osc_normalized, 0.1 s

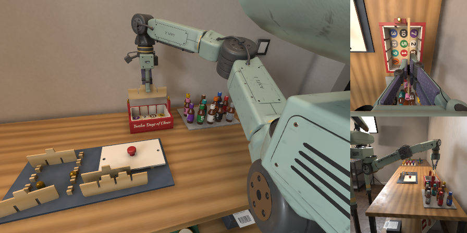R 819 156 170, 0 -1 -100, 100 1 0, 3. Base. Camera 131 222 418, 83 -24 -50, -26 -97 3

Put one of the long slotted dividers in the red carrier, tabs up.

[0.000, 0.000, 0.000, 0.000, 0.000, 0.000, 1.00, 0.000, 0.000, 0.000]
